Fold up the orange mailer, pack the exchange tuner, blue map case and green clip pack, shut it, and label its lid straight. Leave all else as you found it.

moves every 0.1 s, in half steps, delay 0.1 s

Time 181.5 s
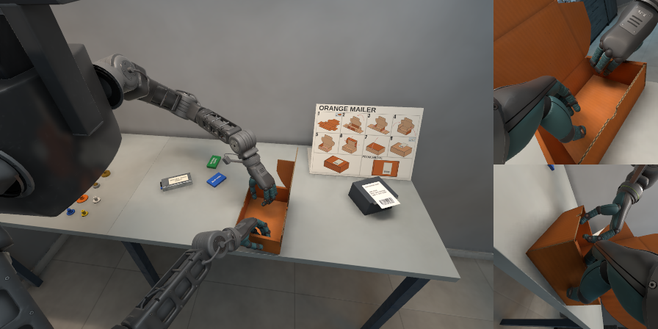C541 R505678364563578498525482595009t514530625i521552626m504555625r488557621e424625266 L505677400494600495426500568028t515475624i521431625m504431625r488431622e429623484

R497518500498502491500t506542478i498479488m501490494r501494498 L499552501
R497522500498502491500r502491496 L496536501
R497528500498502491500t507541478r502490495 L497520503
R497532500498502491500t507540479i496479489m500490495r501492496
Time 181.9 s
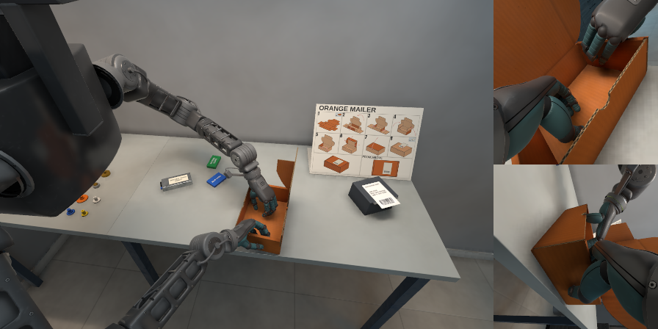C541 R505679363569572496524482595003t512534624i522551625m505554624r487556623e420629267 L506685399496600495427500568028t515475624i521431625m504433624r488431622e428625482

R497536500496502493500
R497542500496502493500 L493514504m500498501
R497544500497502494500 Lt499500501m500497501
R497546500499502496500
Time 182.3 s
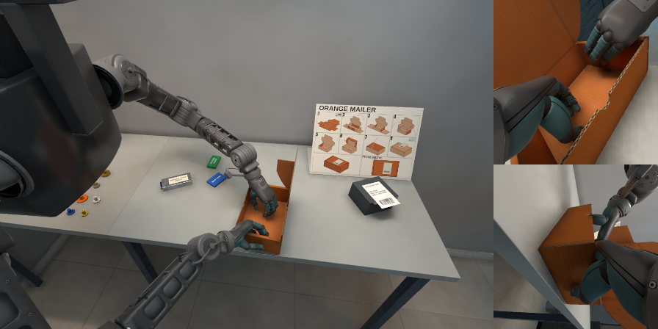C541 R505680364574567494524482595003t509534623i521550625m505554624r487556622e415633270 L506685399496600495427500568028t515476624i521431625m504433624r488431622e428625482

Lm500496502
R499544499
hold
R499544499496500498500 Lt499499500
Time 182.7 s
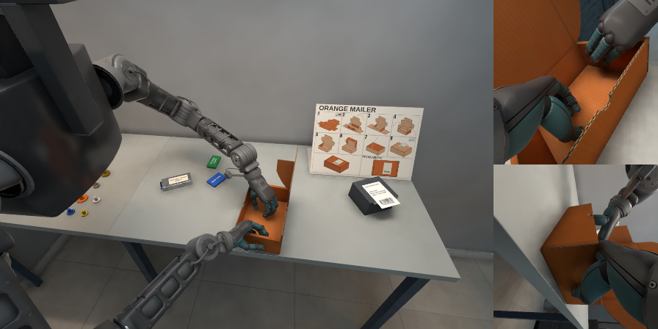C541 R505680364574567494525481595002t508534623i521550625m505553624r487556622e415633270 L506685399495600495427500568029t515476625i521431625m504432625r488431622e428625482

hold
Lm501496502
R499542499
R499534499
R499526499 Lt499498500
R499518499 Lm500495502
R500512500
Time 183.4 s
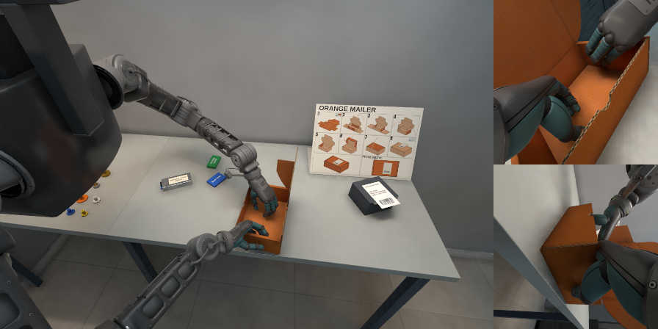C541 R505680364574567493525482595003t508535623i521550625m505554624r487556622e415633270 L506685399496600495426500568029t516475625i521431625m505432625r488431622e428625482

R500510506 L495514510t498499500
R502510511 L497514514m499496502
R502510517 L499514520
R502510520t508531487i498484492m500492496r501494498 L499514523
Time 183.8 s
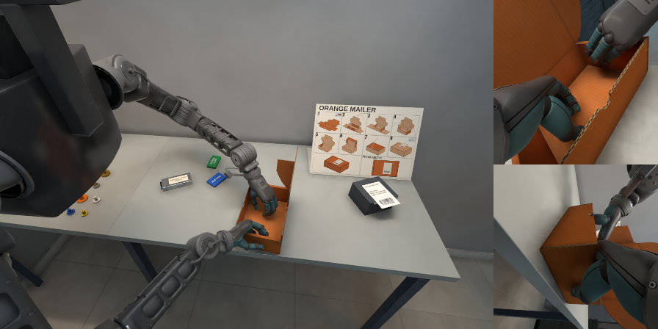C541 R505680364574567492525483595003t509534623i521550625m505554624r487556622e416633270 L506685399496600495427501568028t516475625i521431625m505431625r488431622e428625483

R498508515t503511497i499494498m500497499r500498499 L498516518
Rt500499500i500501500m500501500r500501500
R494506505t500497500i501503500m500503500r500503500 L494518508t497501500
R496504504t501496500i501505500m500505500r500505500 L494520508
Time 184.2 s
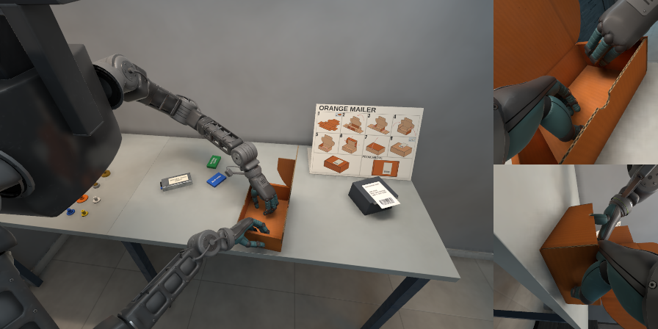C541 R506680366574566492525483595005t508533623i521551625m505554625r487557623e417634272 L507685401496600494427501568028t516474624i521431625m504430625r488431622e428624484

Rt504485500i500519500m500515500r501512499
R497498503t507482500i500520500m500515500r500516499 Lm499497502
R497474503501500501500t506489500i499517500m500514500e516486488 Lt497502500
R499448499501500507500t503498500
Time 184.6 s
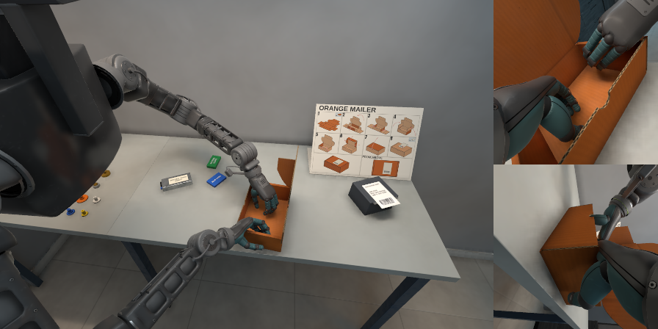C541 R505680366574567493525483595033t511520624i522567625m505567625r488568622e417634272 L507685401496600494427501568028t516474624i521431625m504430625r488431622e428624484

R503438494505498517500t501503501
R500444494509498530500m499502500 Lt497502500m499498502
R497448494510498534500
R498450491511500536500 Lt497502500
